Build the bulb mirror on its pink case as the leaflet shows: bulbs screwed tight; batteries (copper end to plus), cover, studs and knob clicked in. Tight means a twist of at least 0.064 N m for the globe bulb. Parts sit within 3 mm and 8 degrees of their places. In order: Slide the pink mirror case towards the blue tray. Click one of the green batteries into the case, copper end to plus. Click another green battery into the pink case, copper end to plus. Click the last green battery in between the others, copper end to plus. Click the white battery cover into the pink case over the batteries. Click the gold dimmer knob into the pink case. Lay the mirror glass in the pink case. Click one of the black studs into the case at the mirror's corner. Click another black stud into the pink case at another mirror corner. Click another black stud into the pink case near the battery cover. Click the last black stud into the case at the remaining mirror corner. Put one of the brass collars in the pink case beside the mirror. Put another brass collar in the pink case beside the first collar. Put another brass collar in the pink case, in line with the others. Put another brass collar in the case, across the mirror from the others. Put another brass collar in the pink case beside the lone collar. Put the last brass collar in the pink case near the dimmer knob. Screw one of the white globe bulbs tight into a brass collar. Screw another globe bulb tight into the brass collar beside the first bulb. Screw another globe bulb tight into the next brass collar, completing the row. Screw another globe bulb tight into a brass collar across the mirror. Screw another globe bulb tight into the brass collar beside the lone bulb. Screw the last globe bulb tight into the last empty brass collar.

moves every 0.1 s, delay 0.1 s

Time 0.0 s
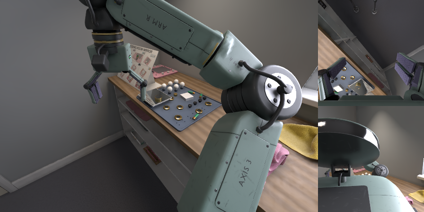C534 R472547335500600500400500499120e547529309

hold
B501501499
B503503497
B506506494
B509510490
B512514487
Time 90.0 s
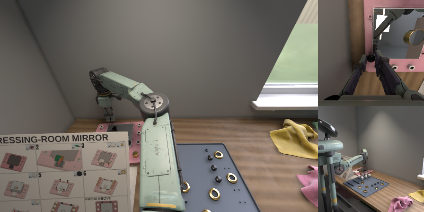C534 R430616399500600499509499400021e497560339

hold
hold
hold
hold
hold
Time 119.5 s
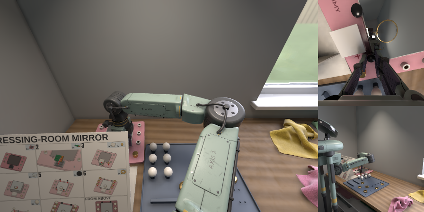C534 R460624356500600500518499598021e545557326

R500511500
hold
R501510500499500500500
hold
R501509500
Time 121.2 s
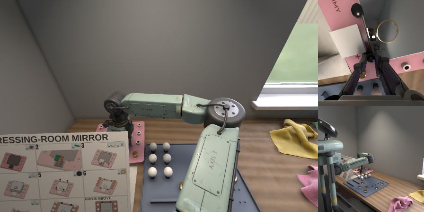C534 R460624356500600500518500598023e546557326

hold
hold
hold
R503486499
R508473498500499500500
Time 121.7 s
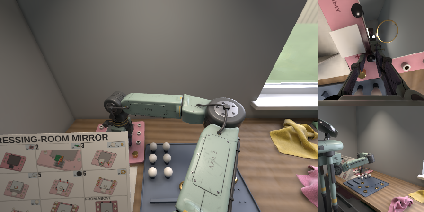C534 R460624356500600500518500598030e546557326

R525468494500498500500
R542474489500498500520
R555485485500498500500
R558495481499498499500
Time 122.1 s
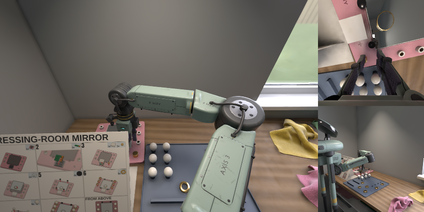C534 R470613353499600501516499599031e554552318

R560500477499498499500
R558500473
R557500470499498500500
R555501468499497500500
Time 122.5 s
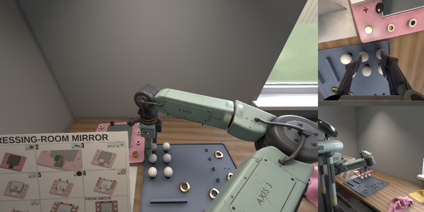C534 R497611343500600501513499599050e577555293

R554501467
R554501465499498499500
R554500464499498499500
R554501464499497499500
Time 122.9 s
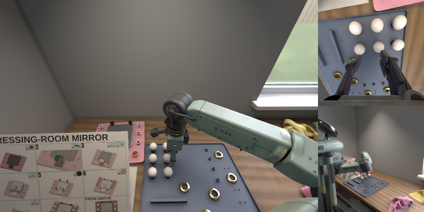C534 R516612331499600501510499600050e586560273

R554502464e506509426
R551504466499498500500e498504429
R547509468499498499500e495509436
R541516472499498499500e494519448
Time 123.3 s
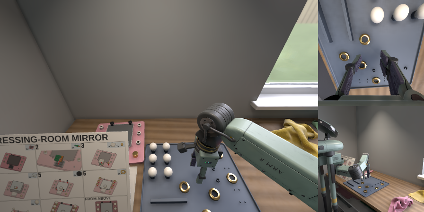C534 R538612316499600500507500600050e589565242

R528522481e495519466
R517525489
R508518495
R502507499500500500500
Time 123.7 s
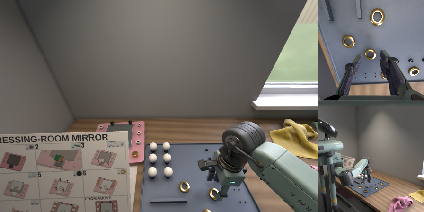C534 R552621307500600500505500600050e587573225

hold
hold
hold
R500509500
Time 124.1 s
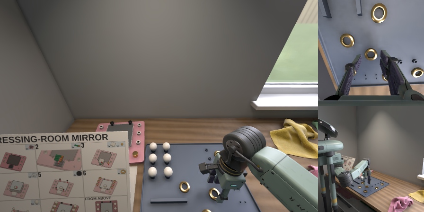C534 R552622307500600500505500600050e587574225

R500518500
R500518500
R500512500500500500480
R500506500
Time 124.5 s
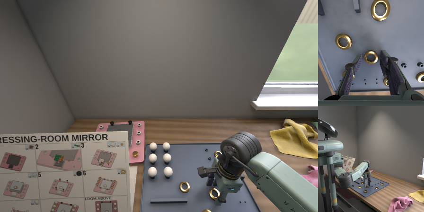C534 R552628307500600500505500600050e587577225

hold
hold
hold
hold
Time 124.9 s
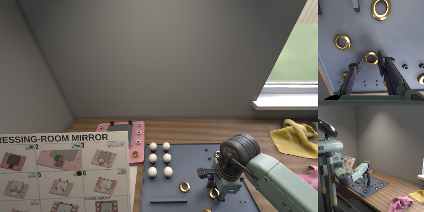C534 R552629307500600500505500600039e587577225

hold
hold
R499486501
R496471503
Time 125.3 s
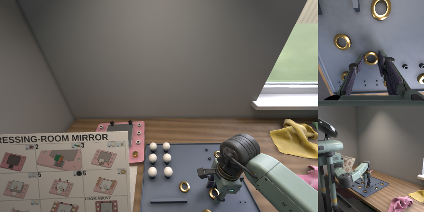C534 R552627307500600500505500600038e587576225

R485460509
R472459518
R458467527
R449479532
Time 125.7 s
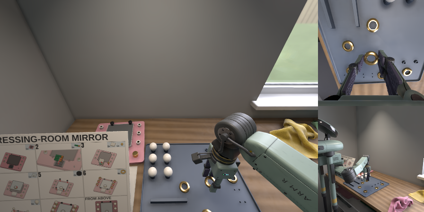C534 R542611314500600500505500600038e589564239

R444491535
R443497536
R442500536
R442500535
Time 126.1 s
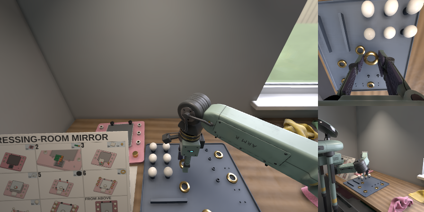C534 R522609326501600499505501600038e587556261

R442500536
R444500535
R442500536e464495564
R444501535e462507562
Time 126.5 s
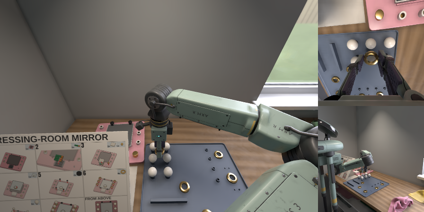C534 R498609341500600499505501600038e576550290

R443501535e458509558
R443501536e453504552
R444500536
R444500536
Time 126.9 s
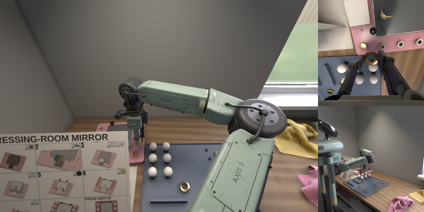C534 R472609357500600499505501600038e553551319

R444501535
R443501535
R443501536
R443501536
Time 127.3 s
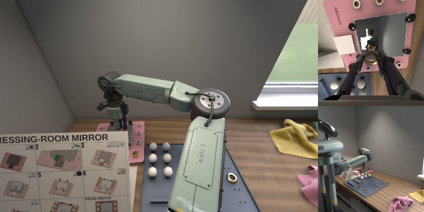C534 R448609372500600499505501600038e529552332

R443503536
R444505535
R450510532
R456516529
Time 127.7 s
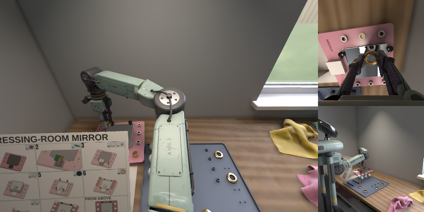C534 R428610384500600498505502600038e508555337

R469523520
R480526513
R492519507
R498509503
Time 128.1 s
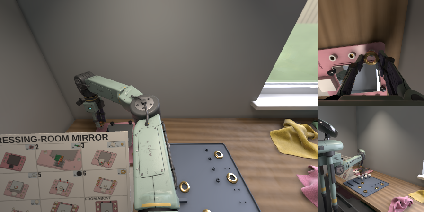C534 R416619391500600499505501600038e490562339

hold
hold
hold
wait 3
R500505500
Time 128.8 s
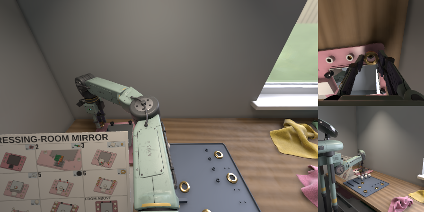C534 R416620392500600500505500600038e490563339

R499511499
R499514500
R500512500
R500510500
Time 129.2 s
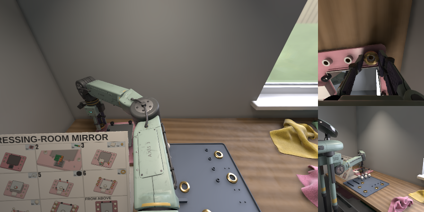C534 R416624391500600500505500600038e490564339

R500508500
R500504500
R500501500
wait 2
R500501500500500500510
